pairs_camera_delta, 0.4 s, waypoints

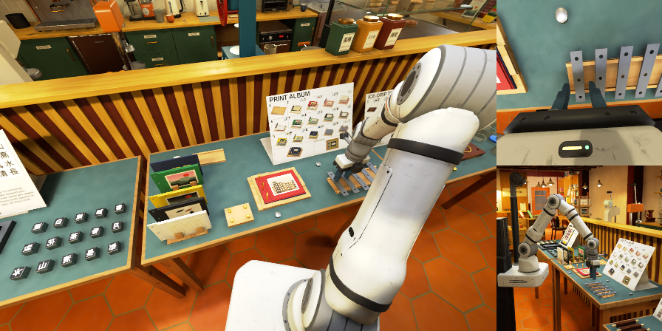R 377 47 779, 0 66 75, 96 -21 19, 36. Base. Head 9 49. Camera 667, 0 -66 -75

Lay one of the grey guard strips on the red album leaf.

position x=-1 y=+21 z=+24 rotation rx=+0.4 ry=+0.0 rz=+0.0
